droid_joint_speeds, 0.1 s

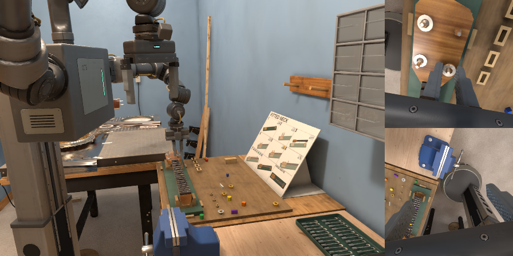R joints 153 39 -125 130 -67 41 -141, 381 -280 1342, 0 0 -100, -70 -72 0, 110. L joints 91 57 -123 127 -63 -19 77, 357 367 983, 0 0 -100, 98 21 0, 20. Torso joints 905. Base. Camera 502 -921 1417, -5 97 -23, 100 4 -4

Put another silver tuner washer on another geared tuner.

[0.00, 0.00, 0.00, 0.00, 0.00, 0.00, 0.00, 0.00, -0.06, -0.01, 0.00, -0.05, 0.04, -0.03, -0.05, 1.00, 0.000, 0.000, 0.000, 0.00]
